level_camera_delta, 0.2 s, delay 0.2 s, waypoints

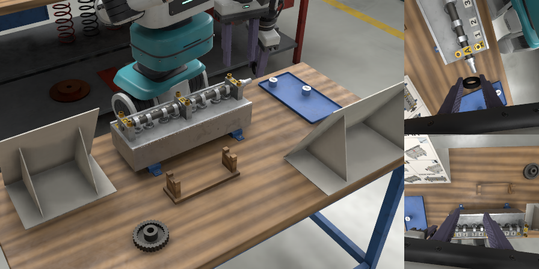R 96 647 1133, 0 100 0, -92 0 -39, 58. L 171 809 1351, -5 98 17, -36 -18 91, 40. Base. Camera 995, 0 62 78, 100 0 0

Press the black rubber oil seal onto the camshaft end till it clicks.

R500500500 L497548522504479491461 B500500500
